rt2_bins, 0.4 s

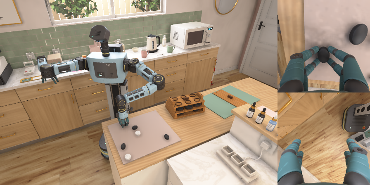R 78 -592 181, 0 0 -100, 0 100 0, 112, tips 19 -66 131, 19 66 131, -19 66 131, -19 -66 131. L 396 196 24, 0 0 -100, 76 65 0, 20, tips 19 17 132, 19 -19 132, -19 -17 132, -19 17 132. Base. Camera 1306 502 916, -83 -16 -54, -17 99 -4

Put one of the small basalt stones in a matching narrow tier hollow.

0 128 128 128 128 128 128 0 128 128 128 128 128 128 128 128 128 128 128 128 128 128 134 128 128 128 250 128 118 125 128 144 123 128 139 123 128 117 123 128 128 128
